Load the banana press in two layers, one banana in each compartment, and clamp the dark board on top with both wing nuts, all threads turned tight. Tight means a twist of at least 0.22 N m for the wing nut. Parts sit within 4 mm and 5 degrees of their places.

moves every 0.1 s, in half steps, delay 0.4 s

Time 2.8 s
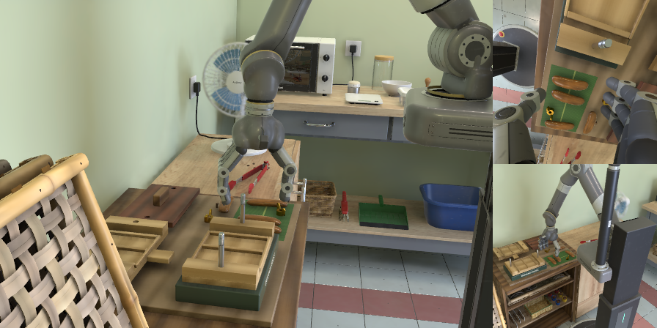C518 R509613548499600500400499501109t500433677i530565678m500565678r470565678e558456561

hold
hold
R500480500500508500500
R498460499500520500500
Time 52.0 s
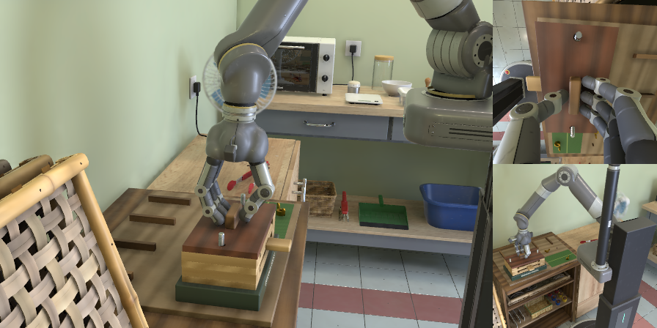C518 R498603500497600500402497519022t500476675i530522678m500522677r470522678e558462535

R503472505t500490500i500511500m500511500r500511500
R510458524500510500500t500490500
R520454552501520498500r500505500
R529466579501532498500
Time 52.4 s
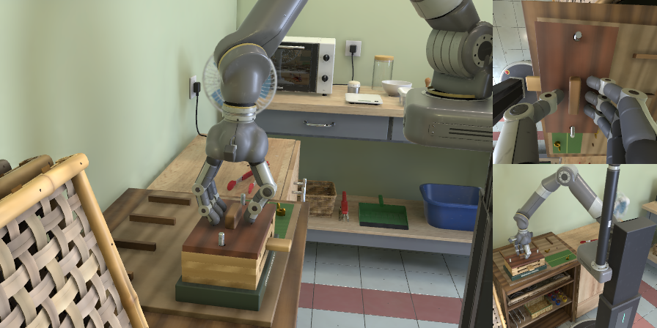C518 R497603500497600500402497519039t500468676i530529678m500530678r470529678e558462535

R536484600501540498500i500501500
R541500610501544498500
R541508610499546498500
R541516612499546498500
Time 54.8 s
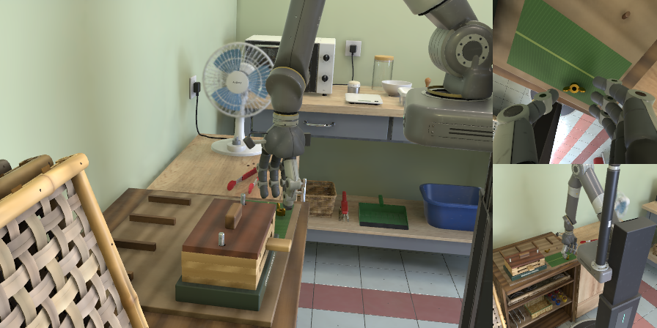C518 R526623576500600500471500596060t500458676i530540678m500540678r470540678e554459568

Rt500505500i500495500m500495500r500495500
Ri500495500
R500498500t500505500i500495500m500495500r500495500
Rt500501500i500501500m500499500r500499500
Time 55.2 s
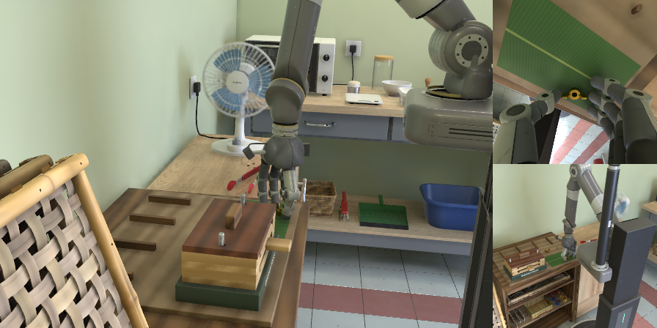C518 R526629575500600500471500596052t500462676i530537678m500537678r470536678e549464569

Rt500505499i500499500m500497499r500499500
Rt500508497i500498499m500494498r500498499
Rt500509497i500496499r500497499
R500498500t500509498i500496499m500492498r500496499
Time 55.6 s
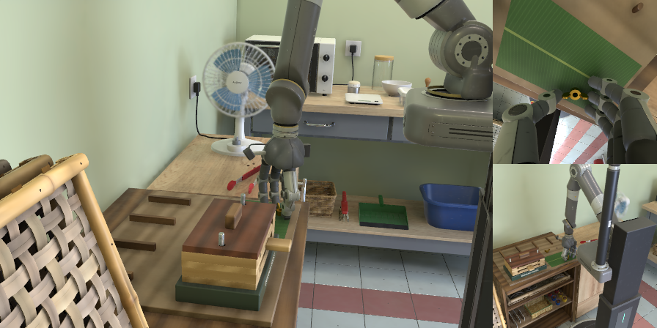C518 R526629576500600500471500596046t500465676i530532678m500534679r470531678e549464569

R500484500m500490499
R499468496500498500500i500498500m500490498
R490446478500494500500i500498500m500489498r500498500
R479428457500492500500m500488498
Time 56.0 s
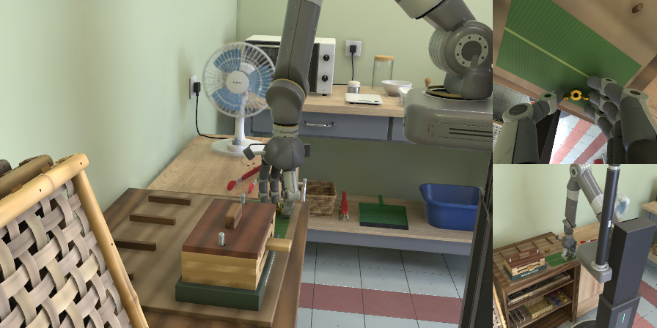C518 R526629576500600500471500596044t500468675i530530677m500535678r470529677e549464569

R466424430500488500500e555456445
R459428413501484498500e549466445
R454434406501482498500t500506499m500490498
R454438401500480500500t500505499m500491498
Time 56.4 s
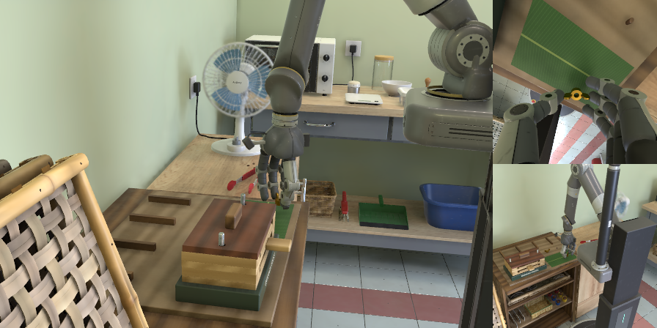C518 R525620572499600500468500595043t500469675i530527677m500535679r470526677e554459566

R454442399500480500500r500501500
R454446401498480499500t500505499i500501500
R454456406498480499500t500504499
R458466415498482499500m500490498
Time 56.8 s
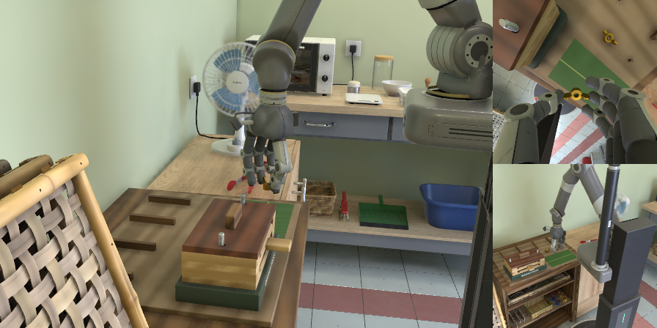C518 R516605553500600500457499590043t500468675i530527677m500535679r470526677e565451554

R471486435500488500500
R482504461500494500500
R492516483t500506499m500489498
R497518497i500499500r500499500
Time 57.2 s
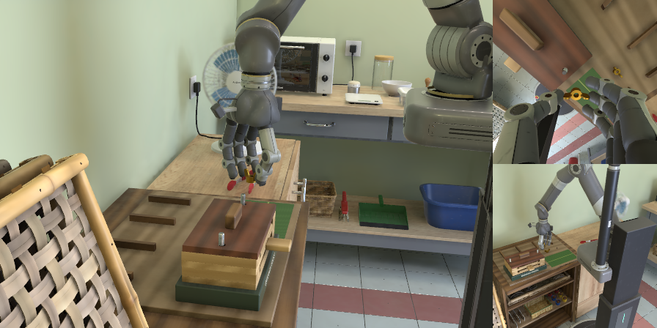C518 R506594532500600500444500583044t500468675i530527677m500535679r470526677e569450546

R499510502
hold
R502500501m500492498
R500500500500498500500t500505499i500501500r500501500
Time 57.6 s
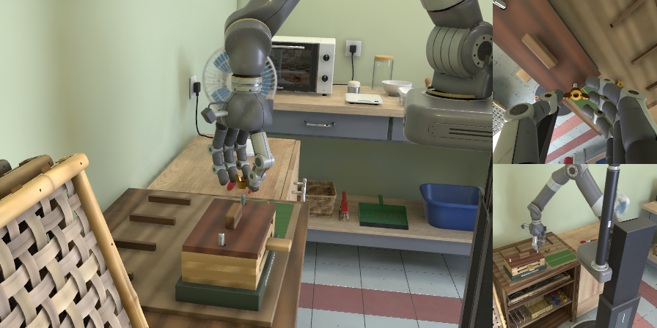C518 R502595524500600500440500580044t500468676i530527677m500534679r470526677e567452542

hold
Rt500504499
Rm500491498
R502504499501500502500t500505499m500490498
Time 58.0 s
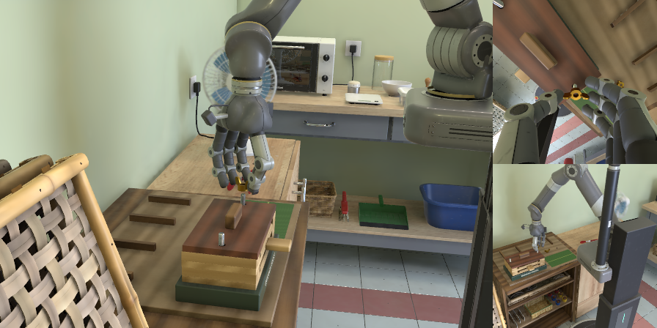C518 R502596525500600500440500580044t500468676i530527677m500534679r470526677e566453542

R503508497503500505500t500506499
R503508497
R502508499
R499506502
R499506502
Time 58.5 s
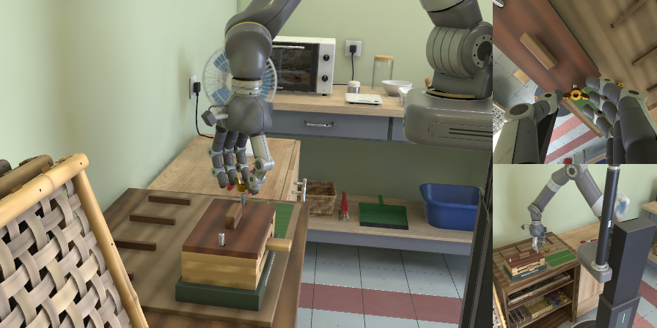C518 R502596524499600501439499580044t500467676i530527677m500534679r470526677e566453541

R500506500
R502504501t500505499m500491498
hold
R500500500
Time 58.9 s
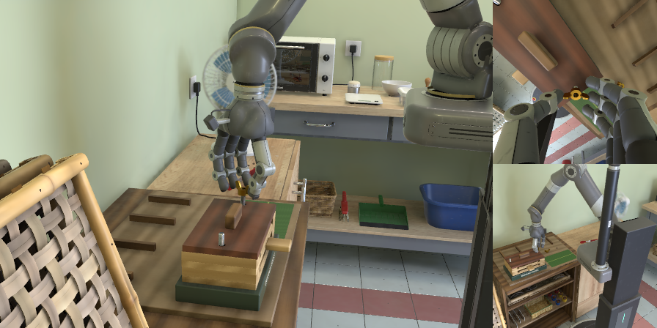C518 R502598524498600501439498580044t500467676i530527677m500534679r470526677e566454540

hold
hold
R499508502
R499518502499502498500t500504499m500493498
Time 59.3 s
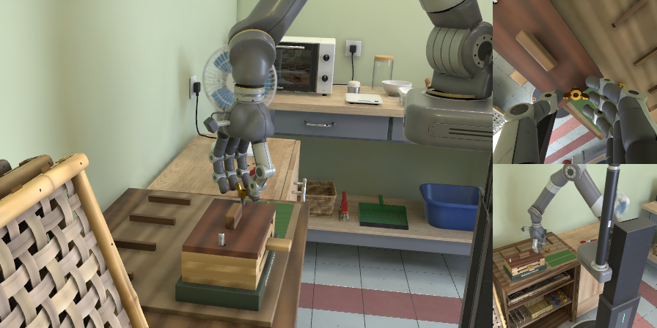C518 R503599524498600501439498580044t500467676i530527677m500534679r470526677e565454540

R499516502t500501500m500498500
R500508500500500500500t500499500i500501500m500501500r500501500
Rt500498500i500502500m500502500r500502500
Rt500497500i500504500m500504500r500504500
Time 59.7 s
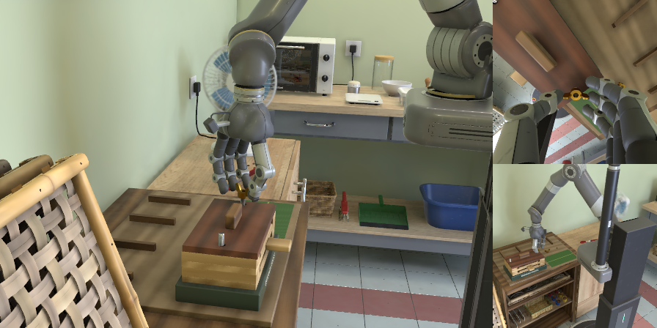C518 R502599524498600501439498580044t500467676i530527677m500534679r470526677e565455540

Rt500496500i500505500m500504500r500505500
R501500502t500494500i500508501m500504500r500509501
R507498512499500498500i500507501m500501500r500508501
R509498526
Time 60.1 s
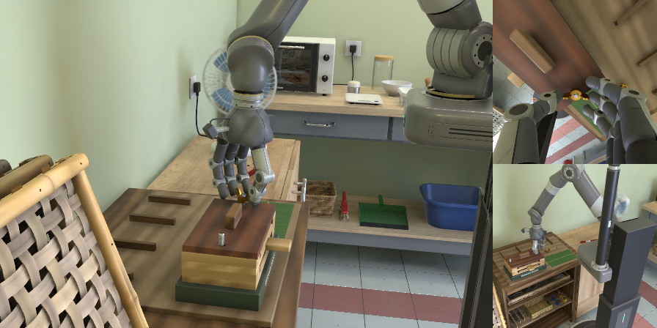C518 R503602524499600501440498580047t500466676i530528677m500536679r470527677e563456540

R505500533m500499499r500503500
R497500530
R482500503i500501500
R469500478
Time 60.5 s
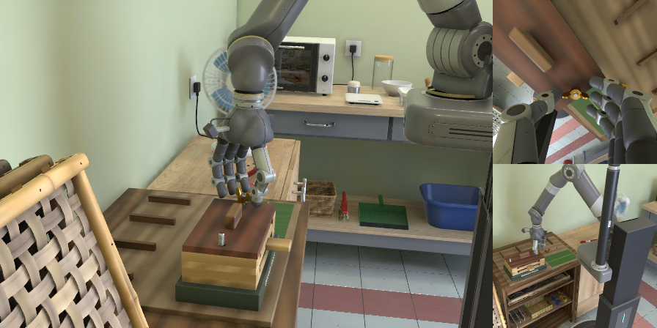C518 R503602525499600501440499580056t500461676i530536678m500539679r470535678e563455541

R462502474500498500500
R456500485500498500500
R455500506
R458500521
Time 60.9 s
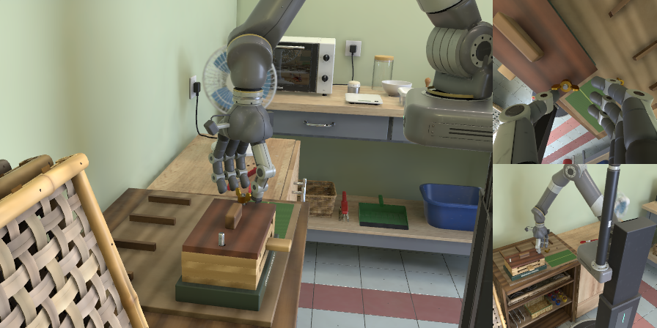C518 R502602530500600500440500580056t500459676i530538678m500538678r470538678e562455543

R472500533500498500500t500502499
R486500542
R506500545
R521500542t500503499
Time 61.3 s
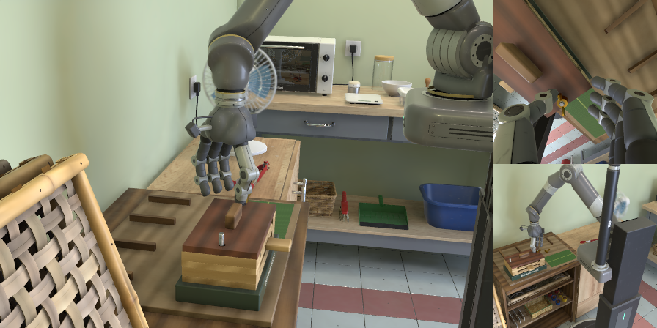C518 R493602527500600501439500579057t500458676i530538678m500538678r470538678e558460541

R533500528500498500500
R544500515t500502500
R545500496500498500500
R541500481
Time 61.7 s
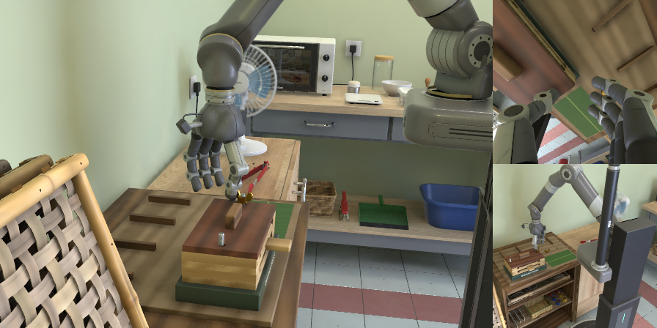C518 R489602534501600500438500579057t500458676i530538678m500538678r470538678e556460546

R529500465t500498501
R515502456500498500500t500497501
R496502455t500496501
R481500459t500496501
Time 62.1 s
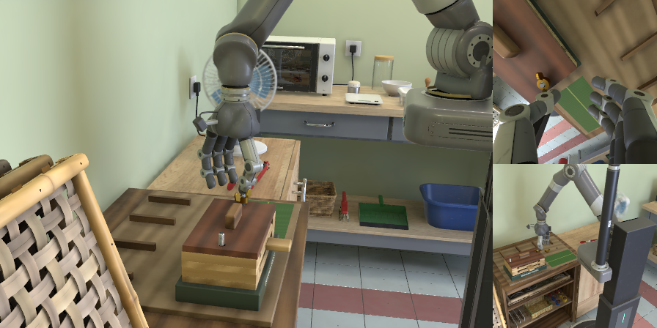C518 R498602539500600500438500578053t500462675i530538678m500538678r470538678e560456548

R467500470500498500500
R457500483t500497500
R453500503
R457500521
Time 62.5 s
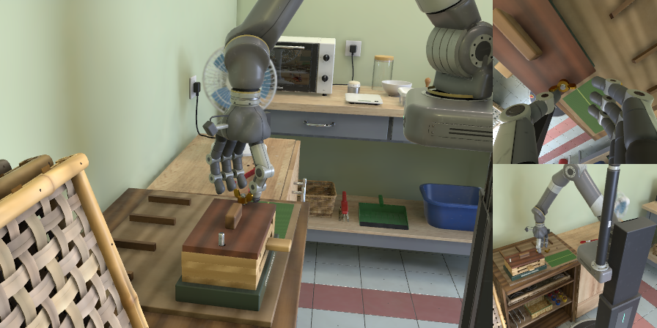C518 R501602530500600500437500578054t500461676i530538678m500538678r470538678e562456544

R472500533500500500500t500501500
R484500541t500503500
R502500544499498502500
R519500543t500505499
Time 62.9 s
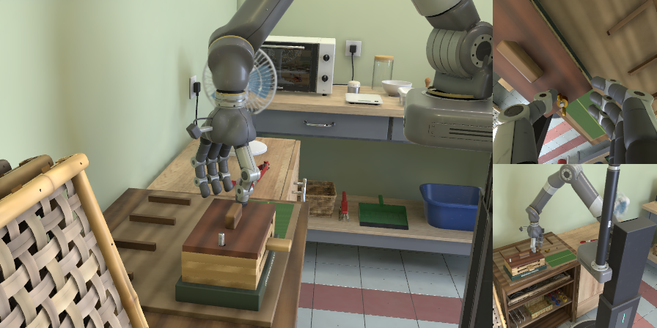C518 R494602526500600500436500577058t500457676i530538678m500538678r470538678e558460542

R533500530
R543500519t500504499
R546500499501498498500
R543500481
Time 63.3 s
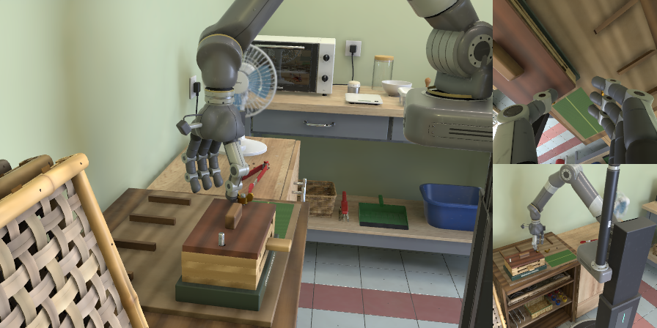C518 R489602534500600500435500576059t500456676i530538678m500538678r470538678e555460546

R530502467t500498500
R516500459500498500500t500497501
R499500454t500496501
R483500458500498500500t500496501
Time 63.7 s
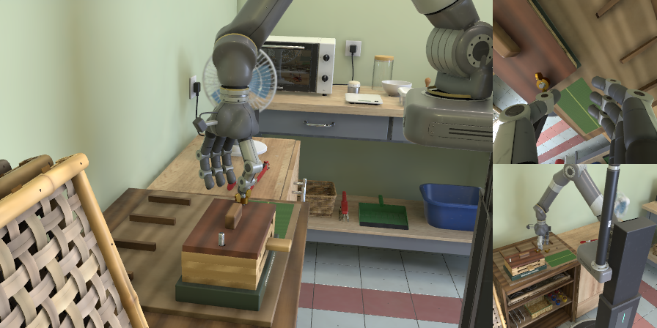C518 R496602539500600500435500576054t500462675i530538678m500538678r470538678e559457548

R468502468t500496501
R460500480
R473500492
R490500499
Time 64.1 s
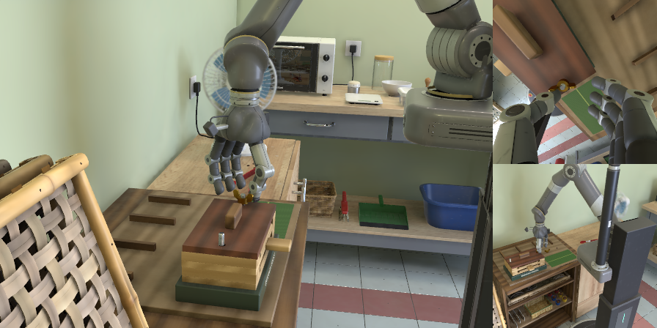C518 R501602531500600500434500575053t500462675i530538678m500538678r470538678e561456544

hold
Rt500501500
hold
Rt500502499
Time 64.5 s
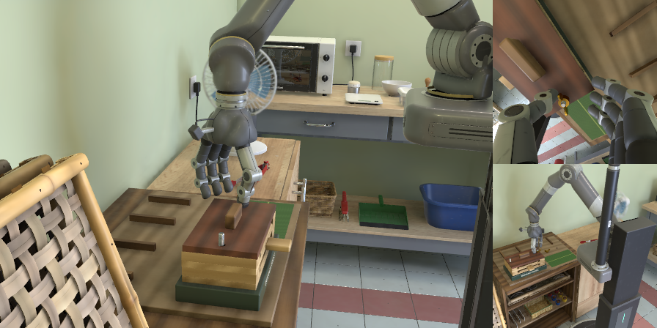C518 R495603525501600500434500575058t500457676i530538678m500538678r470538678e558459541

hold
R490500505t500503499
R473500515500498500500
R466500525
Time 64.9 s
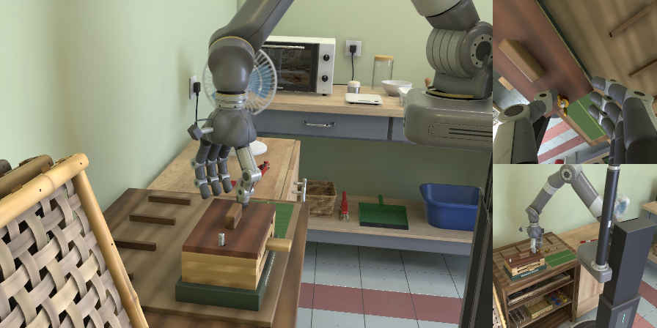C518 R495603525500600500434500575058t500457676i530538678m500538678r470538678e558459541

R475500536
R492500543t500504499
R508500546500498500500t500504500
R524500538
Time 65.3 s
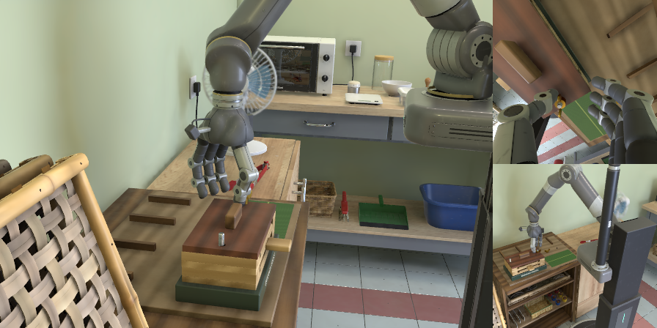C518 R492603527500600500433500574057t500458676i530538678m500538678r470538678e557460542

R536500525
R543500508502498501500
R546500492
R538500476500498500500t500498500
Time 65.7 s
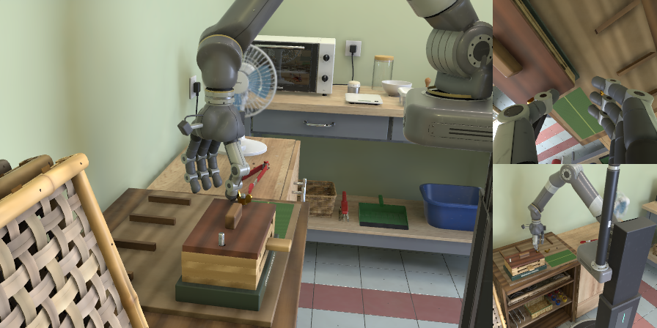C518 R489603535500600500433500574056t500459675i530538678m500538678r470538678e555461546

R528502462t500497500
R508500457500498500500t500496500
R492500454t500495500
R476500460
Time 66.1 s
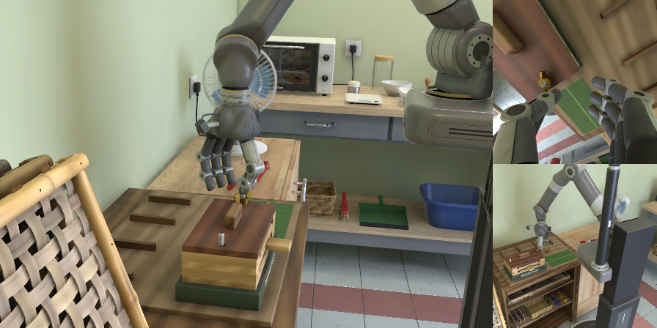C518 R498603538500600500432500573052t500463676i530538678m500538678r470538678e559457548

R464500473500498500500
R457500490t500498501
R454500508
R462500524
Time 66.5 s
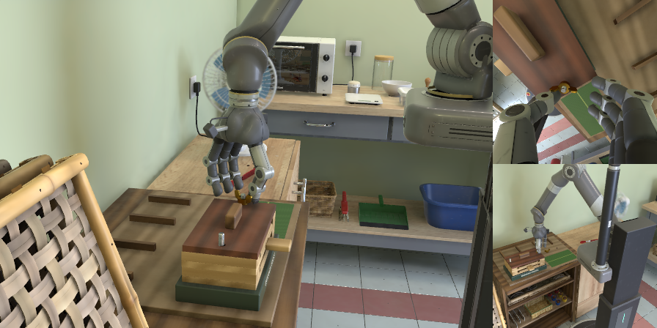C518 R501603529500600500431500573054t500461675i530538678m500538678r470538678e561457543

R473500536t500502500
R488500542500498500500t500503500
R506500545t500504499
R522500540t500505499
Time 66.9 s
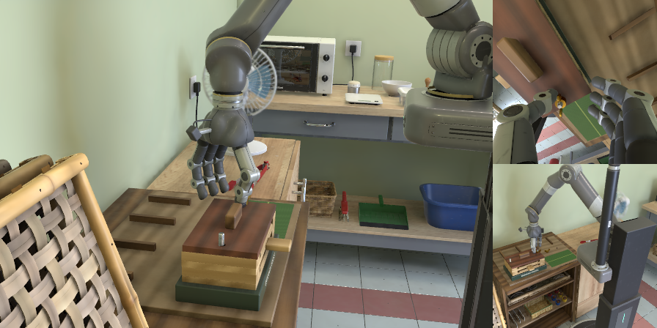C518 R493603526500600500430500572058t500457676i530538678m500538678r470538678e556461542

R537502530
R545500511500498500500t500503500
R546500492
R538500478500498500500
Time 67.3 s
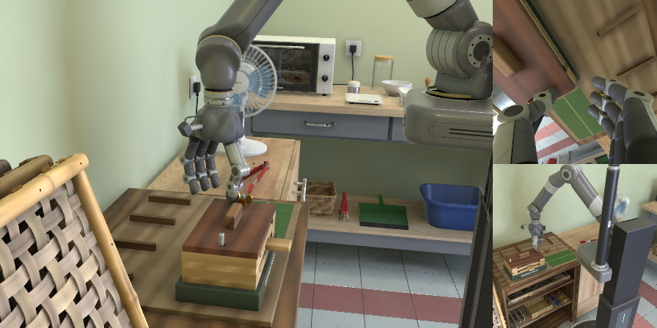C518 R489603533501600500430500571059t500456676i530538678m500538678r470538678e555461546

R529502465t500498500
R512500458500498500500t500497500
R496500455t500496500
R490500462500494500500t500508500i500492500m500492500r500492500
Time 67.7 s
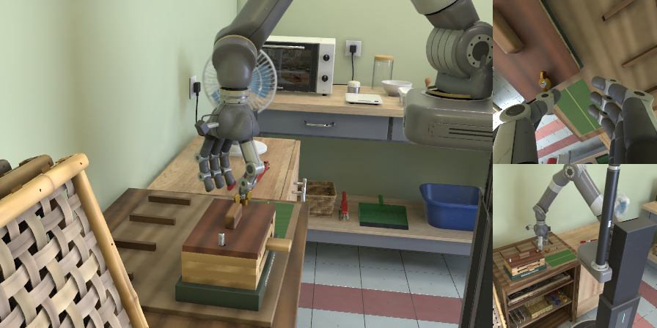C518 R497603538500600500430500571053t500462675i530538678m500538678r470538678e559457548

R497500474500484500500t500511500i500488500m500488500r500488500
R506498487500476500500t500511500i500488500m500488500r500488500
R507498490500476500500t500502500i500499500m500499500r500499500
R507498492500482500500t500509497i500497499m500498499r500497499
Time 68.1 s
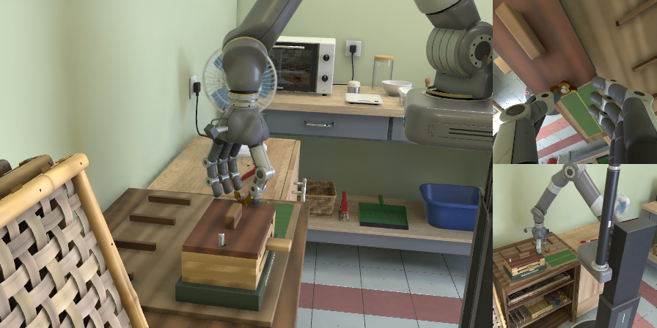C518 R501603529500600500429500570054t500462675i530538678m500538678r470538678e560457544

Rt500521493i500490497m500490497r500490497
R501500502500498500500t500527490i500485496m500485496r500485496
Rt500521492
Rt500490504i500505502m500504502r500504502
